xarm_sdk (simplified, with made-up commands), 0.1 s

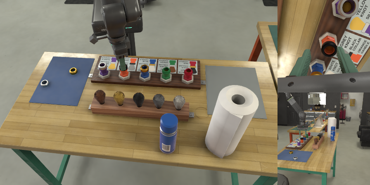R 476 19 881, 0 1 -100, -97 -24 0, 50. Camera 1212 88 1566, -64 -1 -77, 6 100 -6
arm.set_servo_cartesian([476.4, 18.6, 880.6, -180.0, 0.3, -76.4])
arm.set_gripper_position(388)

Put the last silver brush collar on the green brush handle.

arm.set_servo_cartesian([473.0, -32.7, 876.8, -179.8, -0.1, -66.9])
